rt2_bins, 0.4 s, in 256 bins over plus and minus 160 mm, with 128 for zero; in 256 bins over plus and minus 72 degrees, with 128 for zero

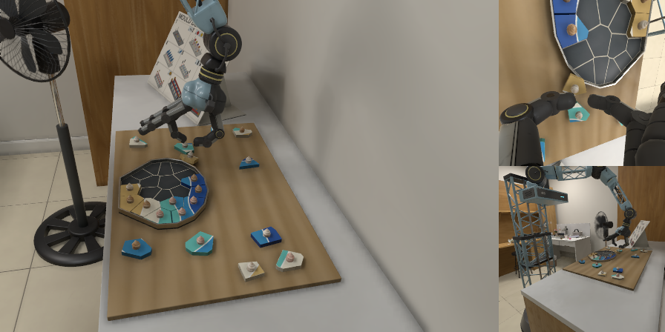R 622 285 74, -33 -7 -94, -93 18 31, 17, tips 0 -22 158, 30 124 157, 0 19 160, -30 122 159. Base. Camera 441 -645 615, 30 78 -54, 94 -32 6

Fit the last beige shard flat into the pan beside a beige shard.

0 135 133 124 128 132 167 226 128 128 128 128 128 128 128 128 128 128 128 128 128 128 128
